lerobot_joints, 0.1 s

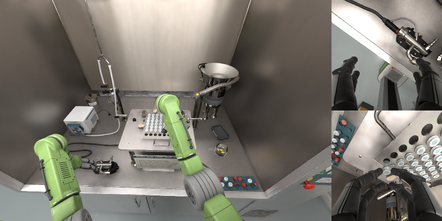R joints -23 12 58 53 99 143 90, 602 -80 276, 30 -30 -91, 70 71 0, 16, tips 18 -15 146, 18 17 146, -18 12 145, -18 -12 145. L joints 36 -20 74 55 126 140 -145, 406 434 143, 0 0 -100, 57 -82 0, 126, tips 18 74 147, 18 -74 147, -18 -74 147, -18 74 147. Torso joints 751. Base. Head 0 41. Camera 118 2 826, 75 0 -66, 0 -100 0
{"right_j1.pos": -23.3, "right_j2.pos": 12.2, "right_j3.pos": 57.9, "right_j4.pos": 52.6, "right_j5.pos": 98.7, "right_j6.pos": 143.4, "right_j7.pos": 90.0, "right_grip.pos": 13, "right_thumb_x.pos": 18.4, "right_thumb_y.pos": -15.4, "right_thumb_z.pos": 146.3, "right_index_x.pos": 18.4, "right_index_y.pos": 16.5, "right_index_z.pos": 146.1, "right_middle_x.pos": -18.4, "right_middle_y.pos": 11.7, "right_middle_z.pos": 145.0, "right_ring_x.pos": -18.4, "right_ring_y.pos": -11.7, "right_ring_z.pos": 145.0, "left_j1.pos": 36.0, "left_j2.pos": -20.0, "left_j3.pos": 74.4, "left_j4.pos": 54.6, "left_j5.pos": 126.3, "left_j6.pos": 139.8, "left_j7.pos": -144.9, "left_grip.pos": 100, "left_thumb_x.pos": 18.4, "left_thumb_y.pos": 74.0, "left_thumb_z.pos": 146.6, "left_index_x.pos": 18.4, "left_index_y.pos": -74.1, "left_index_z.pos": 146.5, "left_middle_x.pos": -18.4, "left_middle_y.pos": -74.1, "left_middle_z.pos": 146.5, "left_ring_x.pos": -18.4, "left_ring_y.pos": 74.1, "left_ring_z.pos": 146.5, "t1.pos": 751.0, "forward.pos": 0.0, "left.pos": 0.0, "turn_left.pos": 0.0, "pan.pos": 0.0, "tilt.pos": 40.9}

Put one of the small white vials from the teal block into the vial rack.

{"right_j1.pos": -23.2, "right_j2.pos": 12.2, "right_j3.pos": 57.4, "right_j4.pos": 53.0, "right_j5.pos": 99.2, "right_j6.pos": 142.9, "right_j7.pos": 90.4, "right_grip.pos": 1, "right_thumb_x.pos": 18.4, "right_thumb_y.pos": -12.0, "right_thumb_z.pos": 145.3, "right_index_x.pos": 18.4, "right_index_y.pos": 11.9, "right_index_z.pos": 144.7, "right_middle_x.pos": -18.4, "right_middle_y.pos": 12.1, "right_middle_z.pos": 144.5, "right_ring_x.pos": -18.4, "right_ring_y.pos": -12.1, "right_ring_z.pos": 144.5, "left_j1.pos": 36.0, "left_j2.pos": -20.0, "left_j3.pos": 74.4, "left_j4.pos": 54.6, "left_j5.pos": 126.3, "left_j6.pos": 139.8, "left_j7.pos": -144.9, "left_grip.pos": 100, "left_thumb_x.pos": 18.4, "left_thumb_y.pos": 74.0, "left_thumb_z.pos": 146.6, "left_index_x.pos": 18.4, "left_index_y.pos": -74.1, "left_index_z.pos": 146.5, "left_middle_x.pos": -18.4, "left_middle_y.pos": -74.1, "left_middle_z.pos": 146.5, "left_ring_x.pos": -18.4, "left_ring_y.pos": 74.1, "left_ring_z.pos": 146.5, "t1.pos": 751.0, "forward.pos": -0.1, "left.pos": 0.0, "turn_left.pos": 0.0, "pan.pos": 0.0, "tilt.pos": 40.9}
